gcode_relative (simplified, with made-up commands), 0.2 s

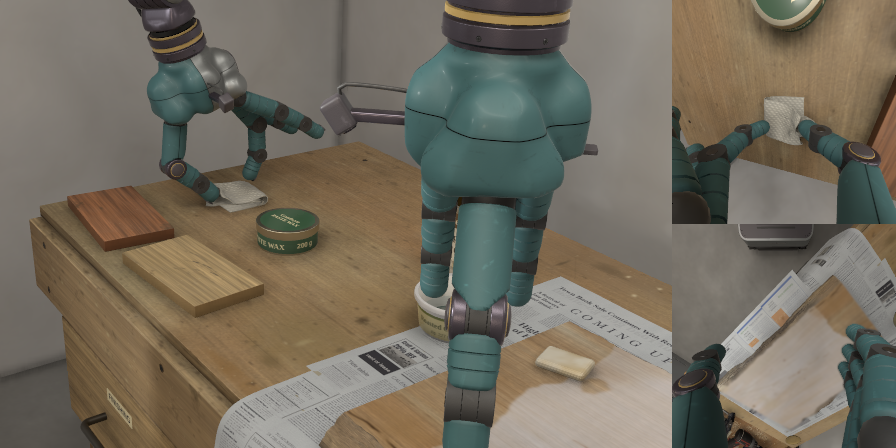R 751 58 234, 0 0 -100, 0 100 0, 202, tips 0 -119 232, 37 116 235, 0 116 235, -37 116 235. L 333 834 45, 24 22 -95, -69 -64 -33, 50, tips 0 40 232, 37 -163 207, 0 -38 235, -37 -154 216. Camera 740 -569 598, -14 90 -40, 99 17 3

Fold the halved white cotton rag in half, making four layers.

T2 G91 G1 X-0.2 Y-0.5 Z1.7 A0.0 B0.0 C0.0 S51.0
T2 M100 (ring) 0.0 -1.2 0.1
